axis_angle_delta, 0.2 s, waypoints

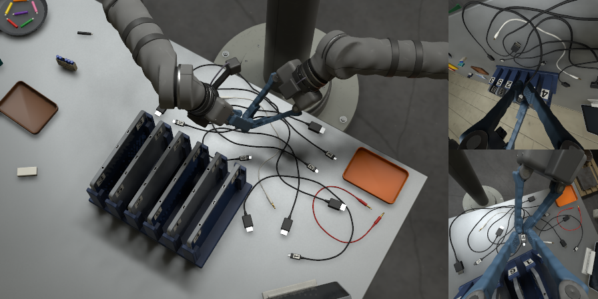R 560 56 991, -27 40 -87, 38 88 29, 20. L 538 74 967, 51 -55 -66, 56 79 -23, 3. Camera 1143 287 2444, -33 -15 -93, -37 93 -2

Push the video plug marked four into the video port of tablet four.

right position: 0.9 -2.1 1.6; rotation: 0.28 -0.13 -0.95 0.5
left position: 0.6 0.1 0.6; rotation: -0.58 0.61 0.54 8.5; gripper: 0.0
